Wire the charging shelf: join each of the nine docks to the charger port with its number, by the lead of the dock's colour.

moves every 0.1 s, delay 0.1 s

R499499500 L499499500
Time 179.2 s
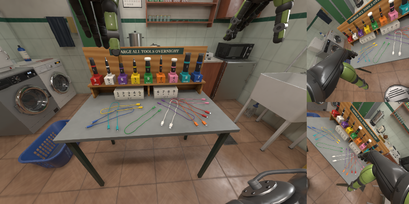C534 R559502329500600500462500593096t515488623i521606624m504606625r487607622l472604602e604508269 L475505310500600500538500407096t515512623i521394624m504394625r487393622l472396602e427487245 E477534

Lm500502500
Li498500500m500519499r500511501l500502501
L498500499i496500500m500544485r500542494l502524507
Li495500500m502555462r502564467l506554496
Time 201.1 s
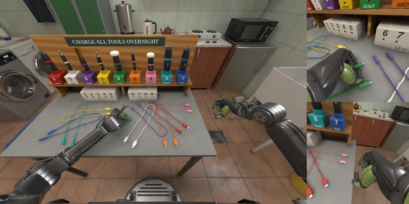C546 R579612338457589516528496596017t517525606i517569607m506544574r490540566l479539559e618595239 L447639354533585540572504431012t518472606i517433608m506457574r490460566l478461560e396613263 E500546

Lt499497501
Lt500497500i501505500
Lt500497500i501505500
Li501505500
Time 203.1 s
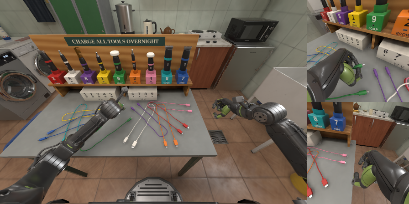C546 R579612338457589516528496596017t517525606i517569607m506544574r490540566l479539559e618595238 L445617357522588542585504448000t518466606i519444607m506457564r490459558l479460552e405608279 E500546

L496485505498487502500t502490494i502509495m500499499r499499499l500499499
L497489503498491501500m500499499r499498499
L504484508501495500500e530509507
L506480511503497500500t501490495e566530496
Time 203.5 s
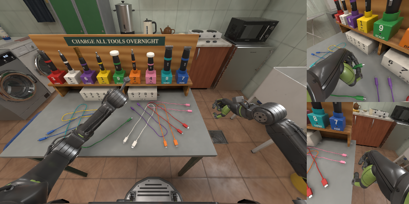C546 R579611338457589516528496596017t517525606i517569607m506544574r490540566l479539559e618595238 L444611359513590543593504463001t518466606i519444608m506455563r490458556l478459551e414608285 E500546

L495492502498492501500t501489494i502510494e587536486
L487497497493486502500t501487493i502512493e567515496
L489489502494483502500t501484491i501514491e546493512
L491482512496483501500t502482489i501516490e540481521
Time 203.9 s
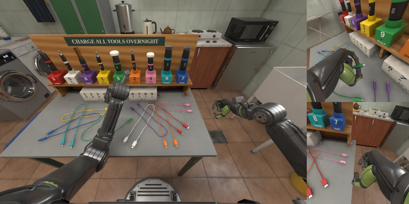C546 R579612338457589516528496596017t517525606i517569607m506544574r490540566l479539559e617595238 L442607361506591540597503477001t518465606i520444607m506455562r490457556l478458551e442614285 E500546

L493483518496484501500t503481488i503518489e533476523
L496487525497488501500t504479486i504519487e514473525
L498493530499493501500t503480487i504518488e496473524
L497497527500496500500t502484490i503514491e489478519
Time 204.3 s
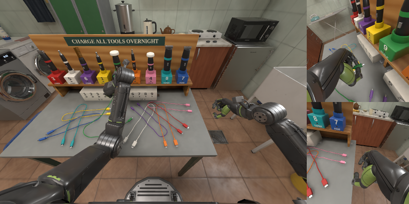C546 R579611338457589516528496596017t517525606i517569607m506544574r490540566l479539559e618595238 L439601370498594535600503497000t518465606i519444607m506455562r490457556l478458551e450603296 E500546

L497499520t502482489i503516490e490484513
L498500510t502480487i504518488e494492506
hold
Lt502484491i503514492m500500499r500499499l500499499
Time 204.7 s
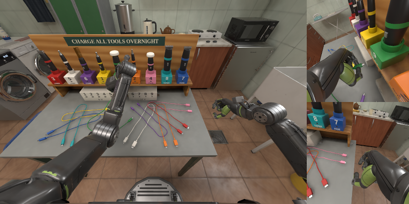C546 R579612337457589516527496596017t517525606i517569607m506544574r490540566l479539559e618595238 L439601378497594535600503500000t518465606i519444607m506455562r490457556l478458551e447599299 E500546

Lt502489494i502510495
Lt501490495i501509496
L499499500i502509495
L499499508500499500500t501490494m500500501e497492506
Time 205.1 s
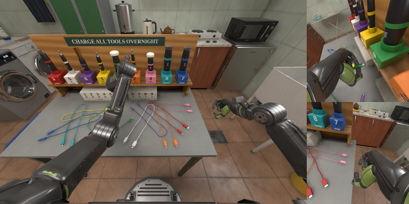C546 R579612338457589516528496596017t517525606i517569607m506544574r490540566l479539559e618595238 L439601378497594535600503499001t519465606i518444608m506455562r490456555l478457550e447599299 E500546

L498500517501498500500e494485511
L497500519e493483511
L497500517501499499500t501489494i501510494r500500501l501501501e495484510
L498499511501499499500t501490494e498488507
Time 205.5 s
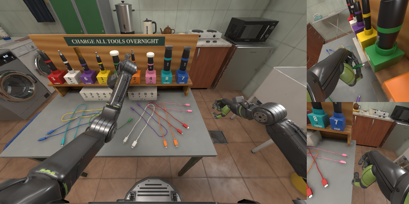C546 R579612338457589516528496596017t517525606i517569607m506544574r490540566l479539559e618595238 L439601385496593536600503502001t519465606i520444608m506455562r490456555l478457550e444592304 E500546

L499498505i501509495
L500497502
L500497500t501490495
L500498500
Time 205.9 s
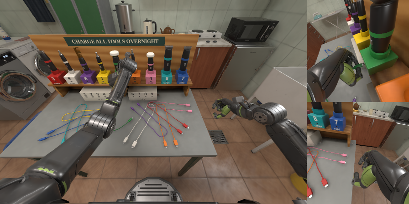C546 R579611337457589516528496596017t517525606i517569607m506544574r490540566l479539559e618595238 L438601388497593536600503502001t519465606i518443608m506455562r490457556l478458551e445590305 E500546

L499500500
L498502500
L498502500t501489494i502511494
L499500500500499500500
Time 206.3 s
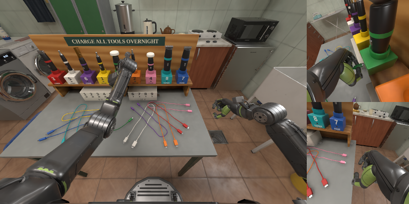C546 R579612338457589516528496596017t517525606i517569607m506544574r490540566l479539559e618595238 L438602388497593536600503502001t519465606i518443608m506455562r490457556l478458551e445590305 E500546

L500499501500498500500t502487493i503513493
Lt502485492i503515491
L500499501t502483490i504516489e498496502
L500499501t502481488i504518487e497496502
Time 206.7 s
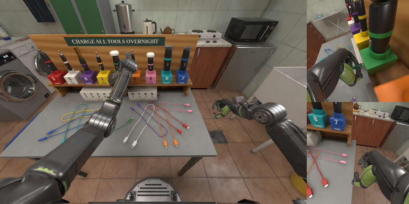C546 R579612338457589516528496596017t517525606i517569607m506544574r490540566l479539559e618595238 L438602389496593536600503504001t519465605i519444608m506455562r490457556l478458551e445589305 E500546

Lt503479487i505520486
hold
hold
hold
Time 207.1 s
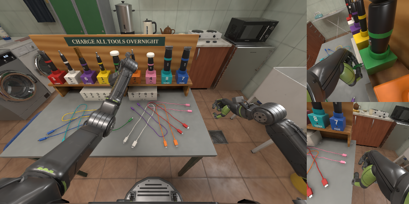C546 R579612338457589516528496596017t517525606i517569607m506544574r490540566l479539559e618595238 L439602389496593536600503504000t518465605i519444608m506455562r490457556l478458551e444589306 E500546

L499499501501499500500t503477484i505522484
L500498503502497500500t503476483i505523483
L501498504503495500500
L500498505504494500500e502492504
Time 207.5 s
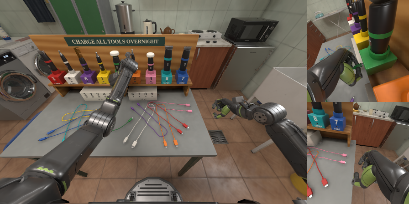C546 R579612338457589516528496596017t517525606i517569607m506544574r490540566l479539559e618595238 L439602389495593538600503508000t518464605i519444608m506455562r490457556l478458551e445588306 E500546

L499498506504499500500e496496503
L498499507503503500500e493499501
L498501507503500500500
L500502506502495500500
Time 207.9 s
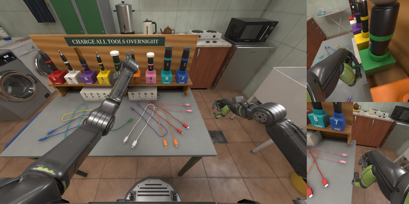C546 R579611338457589516528496596017t517525606i517569607m506544574r490540566l479539559e618595239 L439602391494591542600502510000t517464605i519443608m506455562r490457556l478458551e444587307 E500546

L502501506502493500500e506488505
L502501506502493500500e504486506
L501501506501499500500e500493504
L500501506500504500500
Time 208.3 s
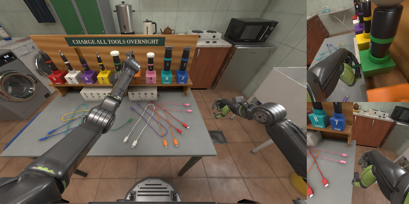C546 R579611338457589516528496596017t517525606i517569607m506544574r490540566l479539559e618596239 L439602392489589544598502519000t515464605i519443608m506455562r490457556l478458551e444585308 E500546

L499501506500504500500t506477484i506524481
hold
hold
L500500503500502500500
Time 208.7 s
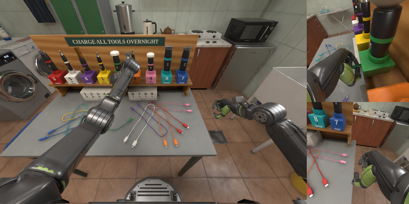C546 R579611338457589516528496596017t517525606i517569607m506544574r490540566l479539559e618595239 L439601392491589544599502516000t515464605i518443608m506455562r490457556l478458551e443585308 E500546

L500500502
L499499500499504500500
L498498499499506500500
L498498498
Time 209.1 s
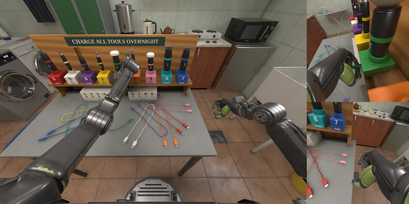C546 R579611338457589516528496596017t517525606i517569607m506544574r490540566l479539559e618595239 L439601391493590544599502511000t516464606i519443608m506455562r490457556l478458551e441588306 E500546

L499498498500502500500
hold
hold
Lt503483489i504518488
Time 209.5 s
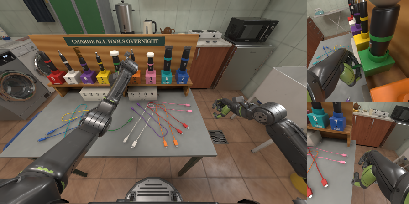C546 R579612337457589516528496596017t517525606i517569607m506544574r490540566l479539559e618595238 L438601391494590544600502508000t516464606i519444608m506455562r490457556l478458551e440588305 E500546

L500498499t501494497i501507497
L501498499t500501500i500499500
L502498498t500503500i500497500
L501493496t500505501i500496499
L500488492t500502500i500499499m500501503r500501502l500501501
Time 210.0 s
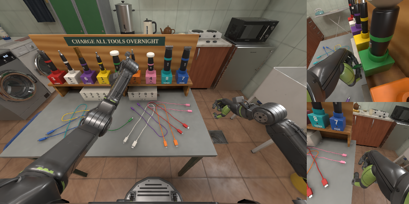C546 R579612337457589516528496596017t517525606i517569607m506544574r490540566l479539559e618595238 L439600390494590544600502508005t516467606i518440608m506455562r490457556l478458551e441588306 E500546

L500488484t500507500i499492499m500501505r500500503l501502502
L500490477t501507501i499492500m500500506r500502505l500502505e503515492
L500492469500501500500t501506500i499493500m500500506r500500504l500500504e523529483
L500493462m500500506r500502506l500501503e537534476
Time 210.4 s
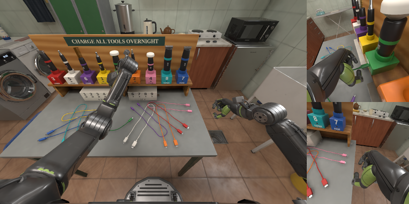C546 R579611337457589516527496596017t517525606i517569607m506544574r490540566l479539559e618595238 L440595381495589544600502507016t517475607i517432608m506456569r490458561l478460555e444595302 E500546

L502496460500504500500m500501505r500502503l500500502e532532474
L506498463501510501500r500502504e519528474
L509502472501514501500r500500502l501500502e503524478
L512505482501517500500e490518484
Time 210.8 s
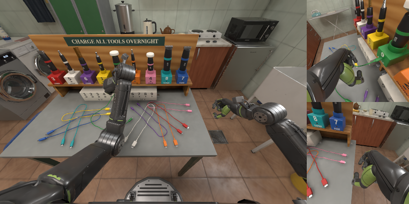C546 R579612338457589516527496596017t517525606i517569607m506544574r490540566l479539559e617595238 L442595366501589546600502494017t517475606i517431608m506457574r490460565l478461557e452608291 E500546

L513507487501519500500r500500501l501500502e481515488
L514506488501520500500e480513488
L515506488501519500500e481511489
L515505488501519499500e486511488
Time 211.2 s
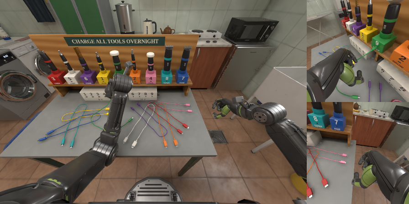C546 R579611338457589516528496596017t517525606i517569607m506544574r490540566l479539559e618595238 L450598361514588545594503466017t517475606i517431608m506457574r490460566l479461559e444614285 E500546

L514506488500519499500e491511486
L514505488501519499500
L514506489501519499500
L513506489501519499500e487508488
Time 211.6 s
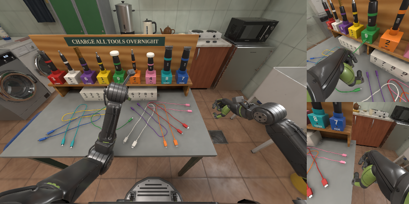C546 R579612338457589516528496596017t517525606i517569607m506544574r490540566l479539559e618595238 L457601356527587540580503440017t517475606i517431608m506457574r490460566l479461559e440619279 E500546

L513505489501519499500e475504491
L514505488501519499500e467501494
L514506488501519499500e465498495
L514506489501519499500e470498494
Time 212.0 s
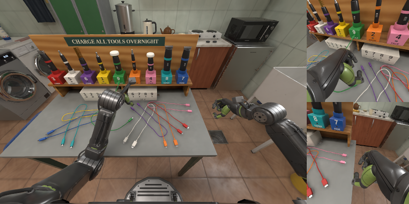C546 R579612338457589516528496596017t517525606i517569607m506544574r490540566l479539559e618595239 L464603351538587532559504420017t517475606i517431608m506457574r490460566l479461559e427620276 E500546

L514505489500519498500e481500491
L515505489500519498500e489502490
L515506489501519499500
L514506489501519499500
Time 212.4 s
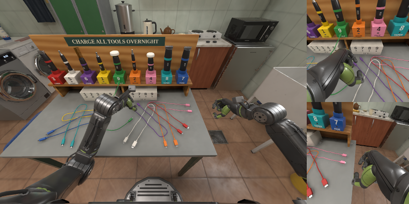C546 R579612338457589516528496596017t517525606i517569607m506544574r490540566l479539559e618595238 L471607346547586520534504406017t517475606i517431608m506457574r490460566l479461559e421620272 E500546

L513505490500518498500
L512504491500517498500
L510503492501513499500
L507502494501509499500
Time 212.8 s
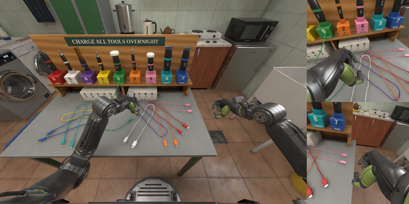C546 R579612338457589516527496596017t517525606i517569607m506544574r490540566l479539559e618595238 L477609342552585508510504401017t517475606i517431608m506457574r490460566l479461559e418621270 E500546

L504501496500506499500
hold
L499499500500500500500
L498499500
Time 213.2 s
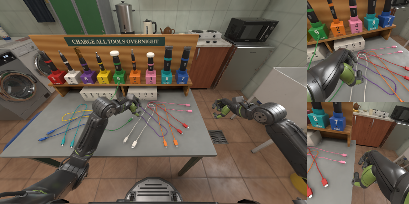C546 R579612338457589516528496596017t517525606i517569607m506544574r490540566l479539559e618595238 L479609341552585506505504400017t517475606i517431608m506457574r490460566l479461559e417621269 E500546

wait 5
B500502500
B500509500
B500520500
B500532500
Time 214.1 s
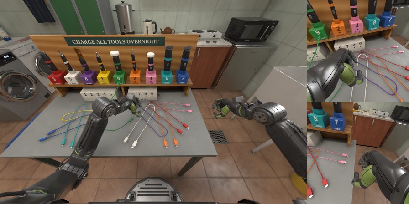C546 R578612338457589516528496596017t517525606i517569607m506544574r490540566l479539559e615595239 L478609341552585506505504400017t517475606i517431608m506457574r490460566l479461559e414621269 E500546

L494500499 B500543500
B501552500
B501558501
B500562501
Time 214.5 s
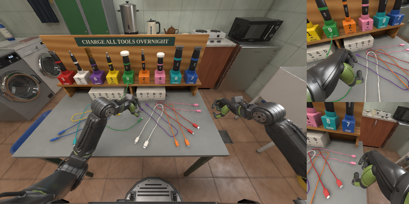C546 R578611338457589516527496596017t517525606i517569607m506544574r490540566l479539559e614595239 L478609341553585506505504400017t517475606i517431608m506457574r490460566l479461559e413621269 E500546

B500564500
B500563500
B500560500
B501557500
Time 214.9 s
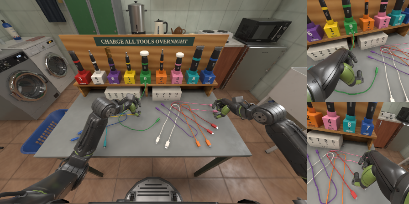C546 R579612338457589516527496596017t517525606i517569607m506544574r490540566l479539559e615595238 L479609341553585506505504400017t517475606i517431608m506457574r490460566l479461559e414621269 E500546

B501550500
B500541501
B500530501
B500519500
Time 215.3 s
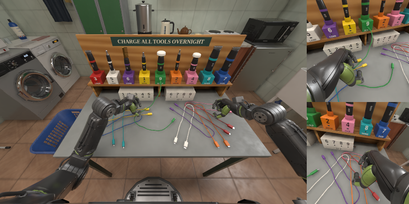C546 R579611338458589516528496596017t517525606i517569607m506544574r490540566l479539559e618595238 L479609341553585506505504400017t517475606i517431608m506457574r490460566l479461559e417621269 E500546

hold
hold
hold
hold
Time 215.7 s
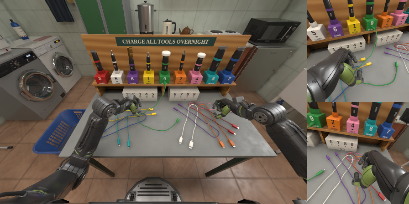C546 R579612338457589516528496596017t517525606i517569607m506544574r490540566l479539559e618595238 L479609341553585506505504400017t517475606i517431608m506457574r490460566l479461559e417621269 E500546

L497499499
hold
hold
hold
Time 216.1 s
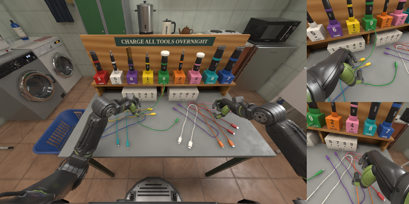C546 R579612338457589516527496596017t517525606i517569607m506544574r490540566l479539559e618595238 L478609341553585506505504400017t517475606i517431608m506457574r490460566l479461559e417621269 E500546

hold
L500506508
L502514518
L504521528
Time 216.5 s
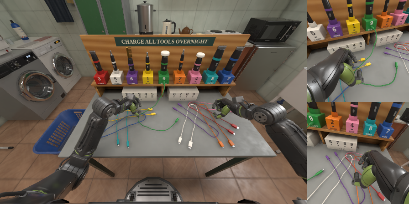C546 R579612338457589516528496596017t517525606i517569607m506544574r490540566l479539559e618595239 L479611344552585506505504400017t517475606i517431608m506457574r490460566l479461559e418621270 E500546

L505525533501500501500
L505526535
L504524534501499501500
L503519526
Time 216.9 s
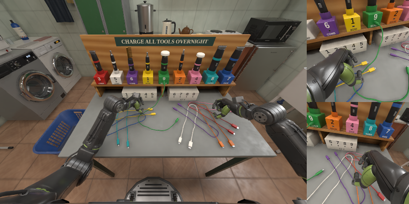C546 R579612338457589516528496596017t517525606i517569607m506544574r490540566l479539559e618595238 L481622358552585506504504400017t517475606i517431608m506457574r490460566l479461559e423620274 E500546

L502514518
L501507509
hold
hold
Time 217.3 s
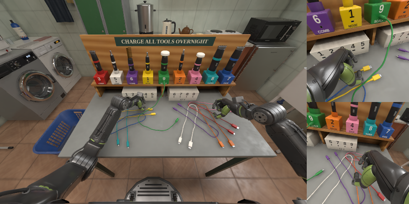C546 R579612338457589516528496596017t517525606i517569607m506544574r490540566l479539559e618595238 L482628365551586506505504400017t517475606i517431608m506457574r490460566l479461559e424619276 E500546

hold
L506506501
L512514501
L514517501500499500500e504501500
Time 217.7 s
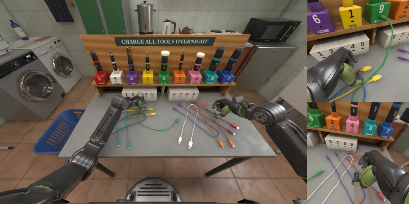C546 R579612338457589516528496596017t517525606i517569607m506544574r490540566l479539559e618595238 L484630366551586507505505400017t517475606i517431608m506457574r490460566l479461559e427620276 E500546

L512515501e498498502
R498498499 L506513500e498499501
L503511499
L501510499
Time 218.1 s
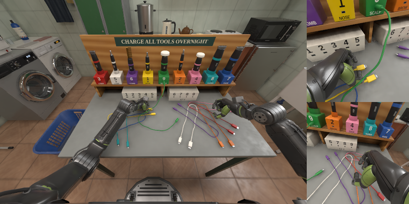C546 R579612338457589516528496596017t517525606i517569607m506544574r490540566l479539559e618595238 L489637366551586507506505400017t517475606i517431608m506457574r490460566l479461559e426620276 E500546

L500509499
L499506499
hold
hold
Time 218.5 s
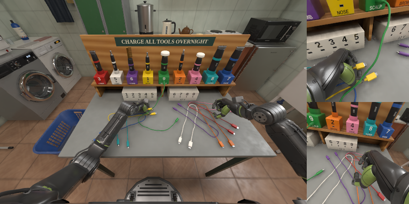C546 R579612338457589516528496596017t517525606i517569607m506544574r490540566l479539559e618595239 L489639366551586507506505400017t518475606i517431608m506457574r490460566l479461559e426620276 E500546

L499502499t498500500
L499501500t499495500i501505500
hold
Li500505500
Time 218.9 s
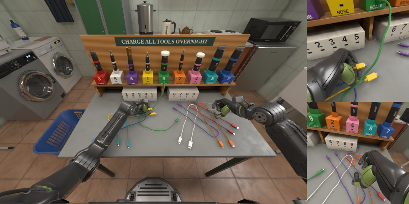C546 R579612338457589516528496596017t517525606i517569607m506544574r490540566l479539559e618595239 L489639366551586507506504400013t518474606i518435608m506457574r490460566l479461559e426620276 E500546

L499501499i500505500
Lt499497500i500505500
Lt499497500i501505500
Lt499496500i501505500
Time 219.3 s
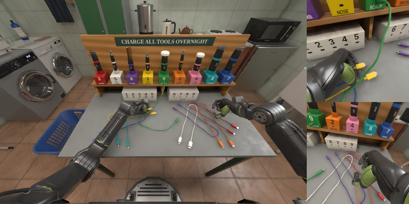C546 R579612338457589516528496596017t517525606i517569607m506544574r490540566l479539559e618595239 L489639366551586507506504400008t519472607i518440608m506457574r490460566l479461559e426620275 E500546

Lt499498500i500501500
Lt500487494i502512493m500500499r500500498l500500499
Lt502475486i505522484m500500497r500500497l500500497
L499499500t503468478i507528476
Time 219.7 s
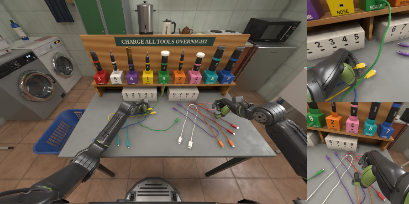C546 R579612338457589516528496596017t517525606i517569607m506544574r490540566l479539559e618595239 L489639366551586507506504400006t519469607i518441608m506457573r490460565l479461558e426620275 E500546

L499494500500500497500m500500497r500500497
L499487500500500493500t503468477i508529475m500500497r500500497l501499498
L498477499501500490500t502472481i506528479m500500497l501499498
L498470498501500488500t502476484i506525482m500500497r500500497l501499498
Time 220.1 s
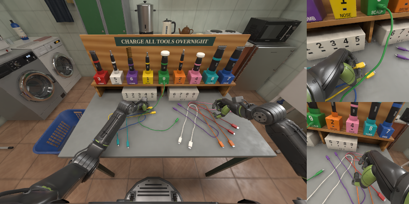C546 R579612338457589516528496596017t517525606i517569607m506544574r490540566l479539559e618595238 L489634366559581507506504400005t520468607i518440609m506457569r490460561l479460555e425620275 E500546

L497467496501503486500t501480487i505522486m500500497r500500497l500500498
L496466495500505485500t500484490i504518489m500500497l500500498
L495468492500507484500i504518490m500500497r500499497l500500498
L495470490499510484500
